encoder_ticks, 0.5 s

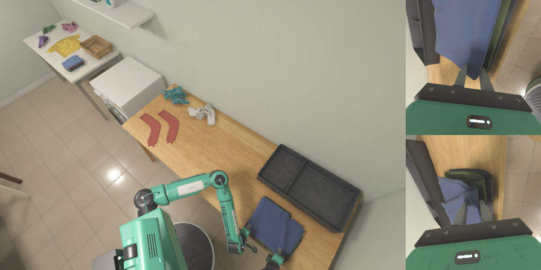R joints 69 60 -94 111 -143 39 -41, 631 -256 55, 64 28 -71, -63 -33 -70, 30. L joints 88 -5 -117 98 51 -94 47, 541 -70 58, 64 29 -71, -64 -32 -70, 30. Torso joints 634. Base. Camera 322 -135 1415, 16 51 -84, 91 -41 -8
2838,2735,976,3316,417,2486,1580,30,3052,1992,719,3160,2624,974,2583,30,634,0,0,2048

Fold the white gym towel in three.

2853,2769,973,3361,446,2513,1562,30,3054,1985,746,3185,2649,950,2592,30,634,0,0,2048
